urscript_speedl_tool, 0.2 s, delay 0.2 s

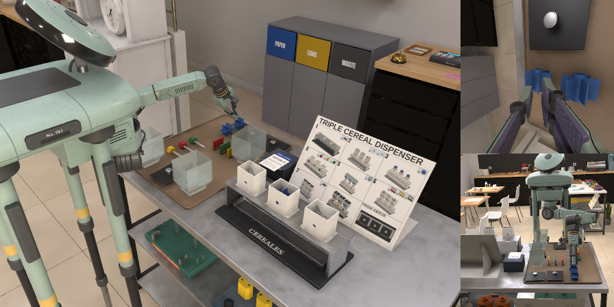R 20 795 1571, 37 87 34, -63 50 -60, 13. Base. Camera 892, 0 54 84, 100 0 0

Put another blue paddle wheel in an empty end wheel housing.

speedl(in_tool([-0.001, 0.003, 0.082, 0.00, 0.00, 0.00]), a=5)
rq_move(227)
set_base([0.000, 0.000, 0.00])
